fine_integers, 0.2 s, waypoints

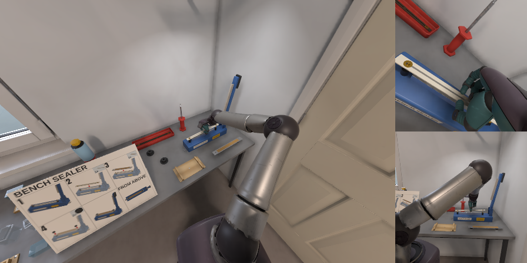R 675 -118 826, 4 -5 -100, 96 28 2, 5, tips 18 32 106, 18 60 108, 7 44 67, -10 41 59, -21 40 54. Base. Camera 22 128 1461, 71 -22 -67, -29 -96 0
67483,-11766,82616,18527,24631,-249,457,1796,3233,10634,1842,5987,10826,658,4392,6657,-964,4102,5941,-2126,3956,5412,0,0,0

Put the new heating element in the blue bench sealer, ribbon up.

67534,-11868,82130,18600,24728,-176,0,1776,3412,10475,1926,5490,10558,656,4390,6702,-977,4073,5925,-2012,3941,5491,-9,7,-2
